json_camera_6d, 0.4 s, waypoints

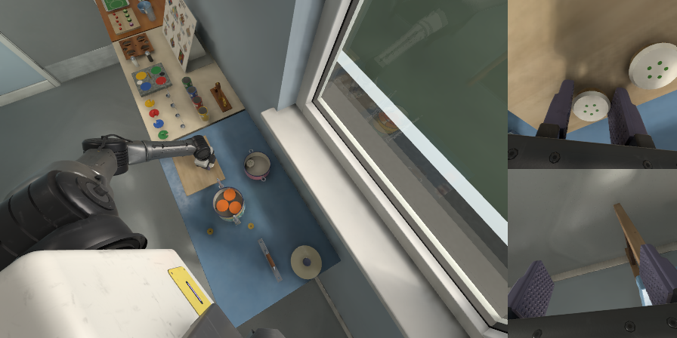R -248 718 619, 0 36 93, -32 -88 34, 94. L -224 -28 998, 0 36 93, 29 -89 34, 40. Base. Head 46 69. Camera 952, 0 -36 -93
{"right": {"position": [-0.248, 0.718, 0.619], "rotation": [-0.948, 0.299, -0.112, -0.319, -0.883, 0.344], "gripper": 0.094}, "left": {"position": [-0.224, -0.028, 0.998], "rotation": [-0.956, -0.273, 0.105, 0.292, -0.892, 0.345], "gripper": 0.040}, "base": [0.000, 0.000, 0.000], "head": [0.809, 1.201]}

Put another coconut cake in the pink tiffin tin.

{"right": {"position": [-0.248, 0.718, 0.619], "rotation": [-0.948, 0.299, -0.112, -0.319, -0.883, 0.344], "gripper": 0.094}, "left": {"position": [-0.223, -0.032, 0.989], "rotation": [-0.956, -0.274, 0.104, 0.294, -0.892, 0.344], "gripper": 0.039}, "base": [0.000, 0.000, 0.000], "head": [0.809, 1.201]}
